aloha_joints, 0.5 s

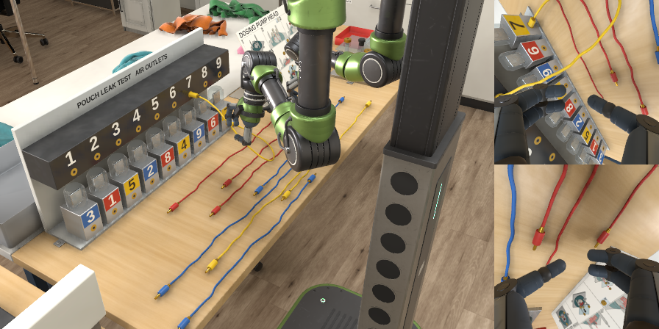R joints 20 -8 95 -31 -93 -48, 405 -399 65, 33 -12 -94, 80 57 21, 28, tips 0 -23 130, 12 22 131, -12 22 130. L joints -40 -9 112 -13 -113 6, 403 35 161, 56 -9 -83, -67 55 -51, 28, tips 0 23 130, 12 -22 130, -12 -23 130. Torso joints 827. Base. Camera -337 1098 971, 45 -68 -58, -85 -53 -2
[-0.693, -0.163, 1.957, -0.234, -1.968, 0.099, 0.22, 0.000, 0.023, 0.130, 0.012, -0.022, 0.130, -0.012, -0.023, 0.130, 0.348, -0.136, 1.663, -0.542, -1.625, -0.838, 0.22, 0.000, -0.023, 0.130, 0.012, 0.022, 0.131, -0.012, 0.022, 0.130, 0.827, 0.000, 0.000, 0.000]

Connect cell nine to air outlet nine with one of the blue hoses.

[-0.706, -0.198, 1.867, 0.023, -1.970, 0.574, 0.22, 0.000, 0.023, 0.130, 0.012, -0.022, 0.130, -0.012, -0.022, 0.131, 0.575, -0.074, 1.596, -0.566, -1.703, -0.734, 0.22, 0.000, -0.023, 0.130, 0.012, 0.022, 0.130, -0.012, 0.023, 0.130, 0.827, 0.000, 0.000, 0.000]
